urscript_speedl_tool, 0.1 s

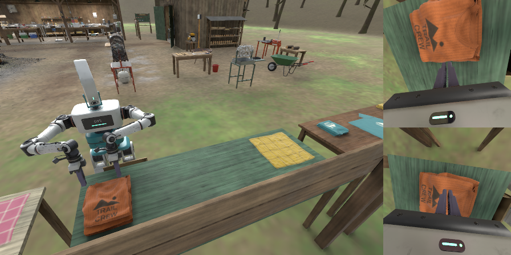R -650 874 689, 7 98 -20, -35 21 91, 6. L -461 873 761, 7 98 -20, -35 21 91, 6. Base. Camera 1884, 0 55 83, 100 -1 0

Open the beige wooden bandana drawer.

speedl(in_tool([-0.005, 0.002, -0.002, 0.00, 0.00, 0.00]), a=5) # right
rq_move(239) # right
speedl(in_tool([0.000, 0.000, 0.000, 0.00, 0.00, 0.00]), a=5) # left
rq_move(239) # left
set_base([-0.111, 0.000, 0.00])
